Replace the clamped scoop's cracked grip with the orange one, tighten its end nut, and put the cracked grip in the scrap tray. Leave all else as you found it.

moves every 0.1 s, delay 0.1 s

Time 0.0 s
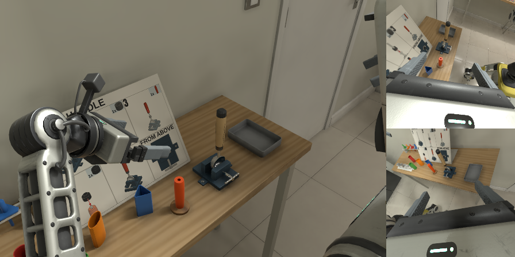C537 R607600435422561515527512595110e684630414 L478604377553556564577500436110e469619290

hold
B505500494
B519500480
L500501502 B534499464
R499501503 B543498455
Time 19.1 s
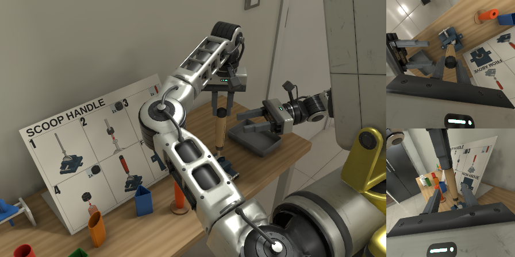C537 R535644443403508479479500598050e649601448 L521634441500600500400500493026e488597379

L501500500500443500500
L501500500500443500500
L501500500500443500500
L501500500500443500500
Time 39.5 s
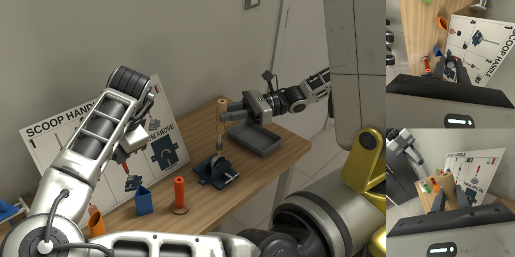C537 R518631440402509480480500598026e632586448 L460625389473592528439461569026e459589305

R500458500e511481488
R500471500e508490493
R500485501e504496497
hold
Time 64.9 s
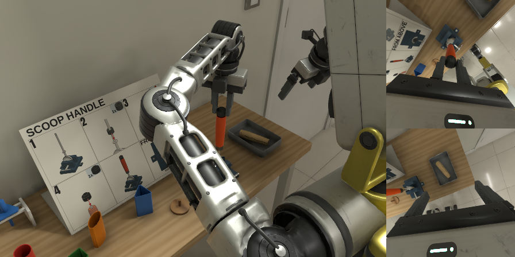C537 R577632466479591534584500554110e654612446 L521633440500600500590500456026e488591377

L499503499499557500500
L499503500499557500500
L499503500499557500500
L499503500499557500500
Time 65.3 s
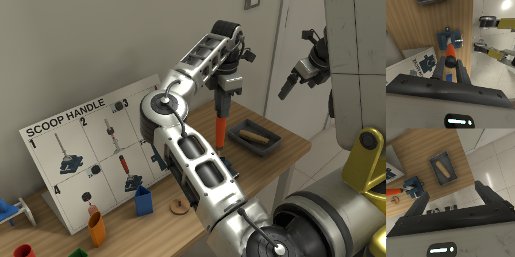C537 R577632466479591534584500554110e654612446 L521633441500600500529500404026e488593378

L499503500499557500500
L499503500499557500500
L499503500500557500500
L499503501500557500500
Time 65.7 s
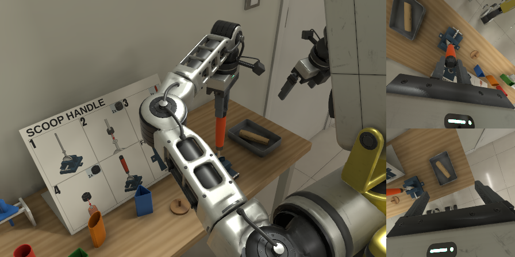C537 R577632466479591534584500554110e654612446 L521633441500600500449500414026e488595378

L499503501499557500500
L499503501500557500500
L500503501500557500500
L500503501500553500500
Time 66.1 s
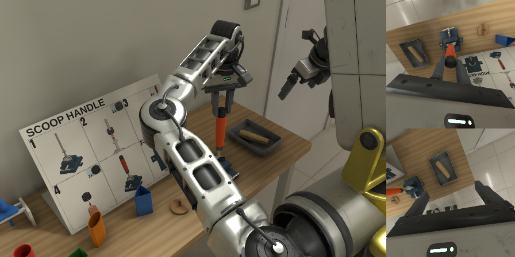C537 R577632466479591534584500554110e654612446 L521633441500600500402501480026e488597379

L500503501500534500500
hold
L500503501500503500500
hold
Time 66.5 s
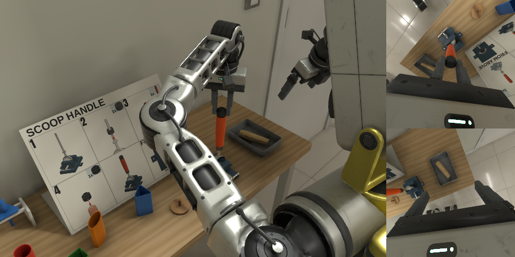C537 R577632466479591534584500554110e654612446 L521633441500600500402500519026e488597379

hold
L500503501500501500515
L500503501500497500511
L500503501500478500500
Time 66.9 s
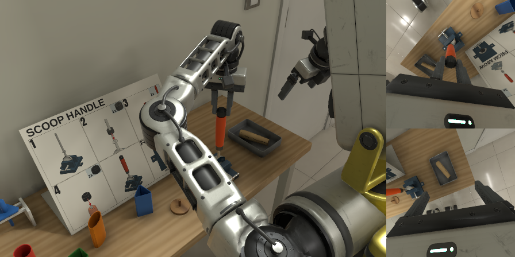C537 R577632466479591534584500554110e654612446 L521634441500600500402500520040e488597379

L500500500500458501500
R500500499 L500499499500447501500
L500500500500445500500
L499500500500445500500
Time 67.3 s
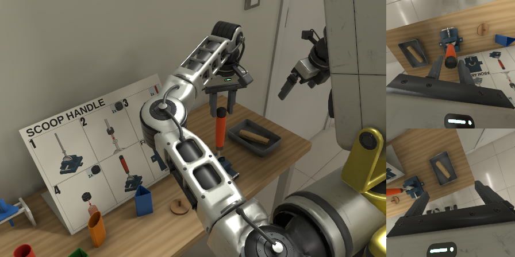C537 R577632466479591534584500554110e654612446 L521634441500600500408499460037e488597379

L500500500500445500500e500493498
L501500500500445500500
L500500500500444500500
L500500500500444500500
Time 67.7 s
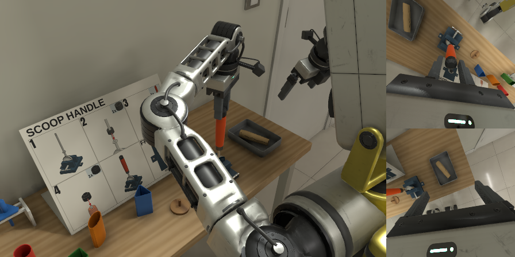C537 R577632466479591534584500554110e654612446 L521634441500600499466499406037e488595378

L500500500500445500500
L500500500500445500500
L500500500500445501500
L500500500500445501500
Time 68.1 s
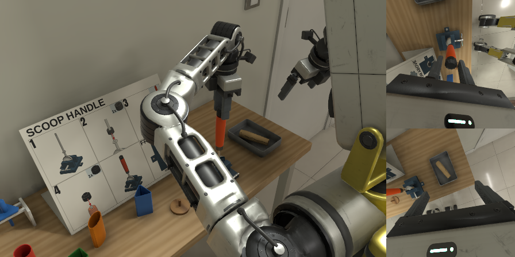C537 R577632466479591534584500554110e654612446 L521634441500600500545499411037e488593378

L500500500500445500500
L500500499500444500500
L500500500500444501500
L500500500500445501500
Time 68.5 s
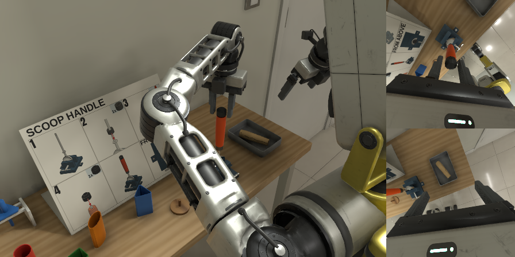C537 R577632466479591534584500554110e654612446 L521634441500600500596500472037e488591377

L500500500500445500500
L500500500501445500500
L500500500500445500500e502491497
L500500500500445500500
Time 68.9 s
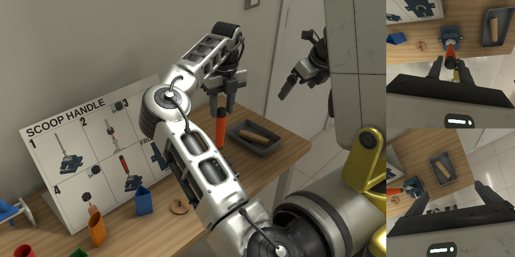C537 R577632466479591534584500554110e654612446 L521634441500600500586500550037e489589377

L500500500500445500500
L500500499500445500500
L500500500500444500500
L500500500500444500500
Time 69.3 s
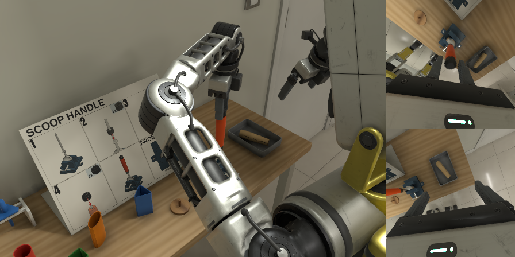C537 R577632466479591534584500554110e654612446 L521634441500600500523500597037e489586376

L500500500500445500500
L500500500499445500500
L500500500499448500478
L500500500500467500500
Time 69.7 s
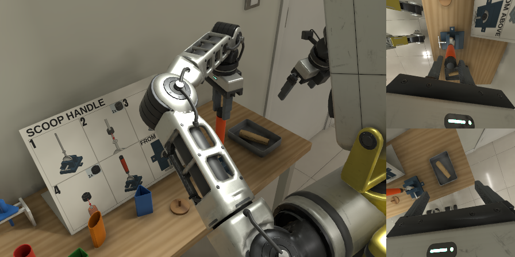C537 R577632466479591534584500554110e654612446 L521634441500600500445500583037e491583375

L500499499500491500500
L500499500500521500500
L500499500500544500500
L500499500500555500500
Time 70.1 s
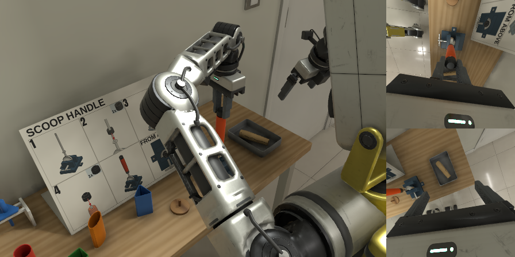C537 R577632466479591534584500554110e654612446 L521634441500600500447500585026e491582375

L500499500500556500500
L500499500500556500500
L500499500500557500500
L500499500500557500500
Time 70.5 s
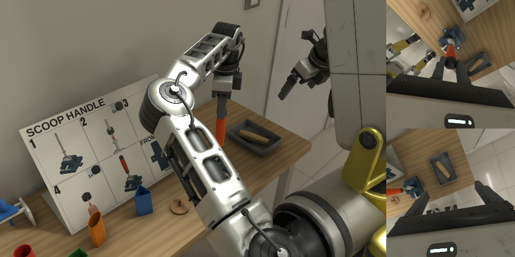C537 R577632466479591534584500554110e654612446 L521634441500600500526500596026e490586376

L500499500500557499500
L500499500500557499500
L500499500500557500500
L500499500500557500500
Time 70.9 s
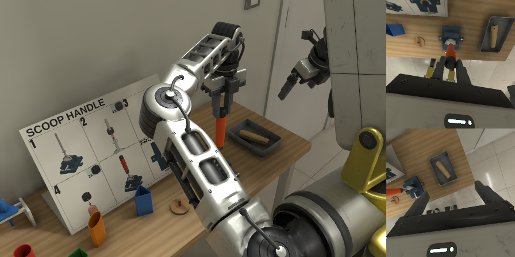C537 R577632466479591534584500554110e654612446 L521634441500600500589500545026e489589377

L500499500500557499500
L500499500500557499500
L500500500500556499500
L500500500500556499500
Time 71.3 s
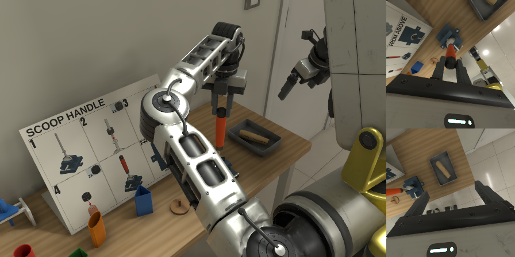C537 R577632466479591534584500554110e654612446 L521634441500600500593500464026e488592377

L500500500500557499500
L500499500500557499500e499501500
L499499500499557500500
L499499500499557500500
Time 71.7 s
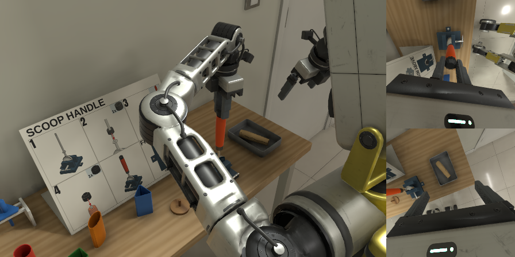C537 R577632466479591534584500554110e654612446 L521635441500600500536500407026e488593378

L499499500499557500500
L499499500499556500500
L499500500499556500500
L499500500499557500500
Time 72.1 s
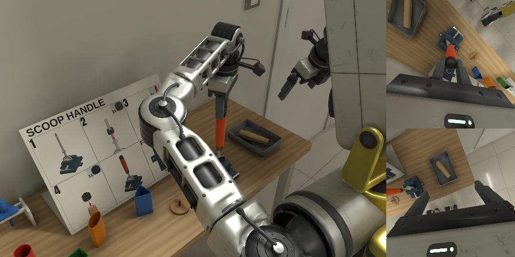C537 R577632466479591534584500554110e654612446 L521635441500600500455500411026e487595378

L499500500499557500500
L499500500500557500500
L499500500500557500500
L499500500500557500500
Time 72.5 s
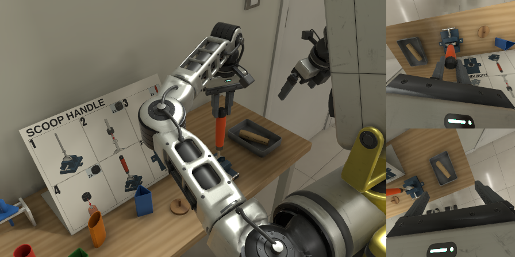C537 R577632466479591534584500554110e654612446 L521635441500600500403500474026e487597379

L499500500500553500500
L499500500500533500500
L499499500500512500500
hold
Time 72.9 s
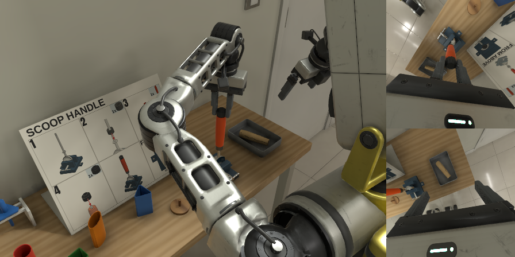C537 R577632466479591534584500554110e654612446 L521635441500600500406500534026e487598379

hold
L499499500500500500514
L499499500500497500511
L500500500500478500500
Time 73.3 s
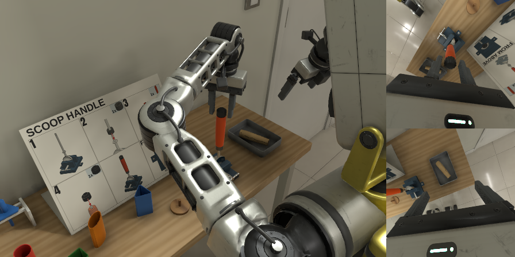C537 R577632466479591534584500554110e654612446 L520634441500600500406500534040e487598379

L501500500500456500500
L501500500500445500500
L501500500500443500500
L500501500500443500500
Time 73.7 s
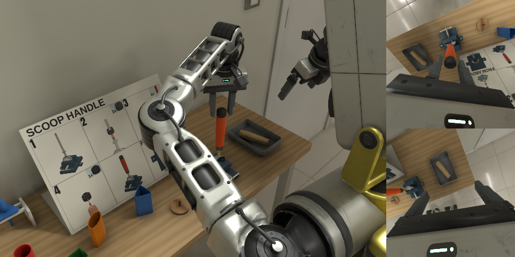C537 R577632466479591534584500554110e654612446 L521634441500600500404500472037e487597379

L500501500500444500500
L500500500500444500500
L500499500500443500500
L500500500500443500500e501492498
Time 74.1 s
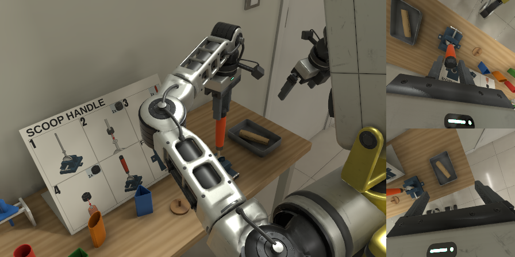C537 R577632466479591534584500554110e654612446 L521634441500600500456500410037e487596379

L500500500500443500500
L500500500500443500500
L500500499500444500500
L500500500500444500500
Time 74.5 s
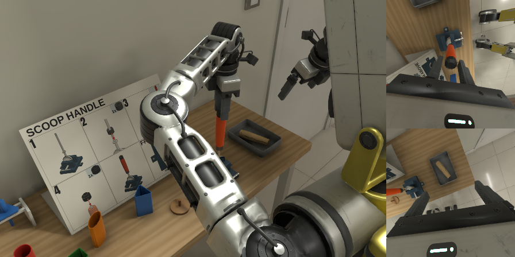C537 R577632466479591534584500554110e654612446 L521635441500600500537500407037e488593378

L500500500500443500500
L500500500500443500500
L500500500500444501500
L500499500500444500500
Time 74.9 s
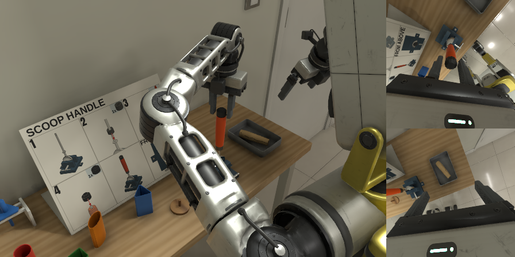C537 R577632466479591534584500554110e654612446 L521635441500600500594500465037e488592377

L500500500500443500500
L500500500500443500500
L500500500500443501500
L500500500500443501500
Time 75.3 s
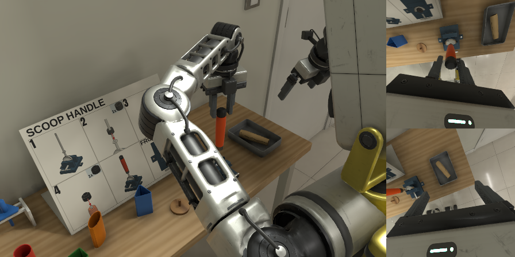C537 R577632466479591534584500554110e654612446 L521634440500600500589500546037e488589377

L500500500500443500500
L500500500500444500500
L500500500500444500500
L501500500500443500500
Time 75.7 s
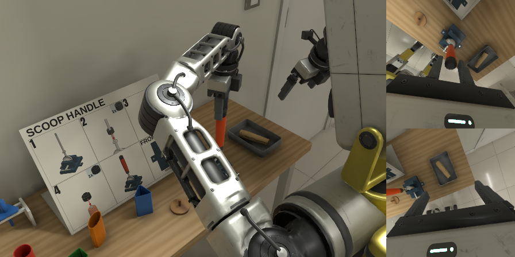C537 R577632466479591534584500554110e654612446 L521635441500600500526500597037e489587376

L500500500500443500500
L500500500500444500500e505489497
Re502497499 L500500500500447500478
L500499500500466500500
